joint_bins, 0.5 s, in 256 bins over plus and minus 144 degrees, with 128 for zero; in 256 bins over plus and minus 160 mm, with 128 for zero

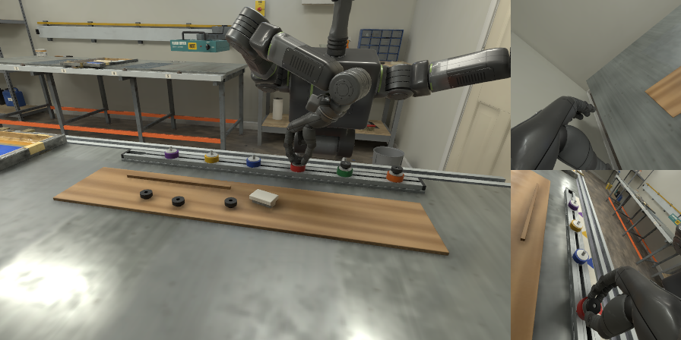R joints 131 5 -120 83 -53 106 9, 473 -77 45, 1 0 -100, -57 -82 0, 18, tips 16 30 124, 24 62 125, 7 65 125, -10 42 56, -22 41 51. L joints 137 60 -71 85 87 -106 24, 504 383 333, 0 0 -100, -100 0 0, 96, tips 15 12 123, 21 -106 124, 4 -106 125, -13 -107 122, -28 -104 102. Torso joints 133. Base. Camera 1186 -51 337, -89 -17 -42, -20 98 2

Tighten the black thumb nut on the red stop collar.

128 128 128 128 128 128 128 9 128 128 128 128 128 128 128 128 128 128 128 128 128 128 128 128 128 128 128 128 128 128 255 128 128 128 128 128 128 128 128 128 128 128 128 128 128 128 128 128 128 128
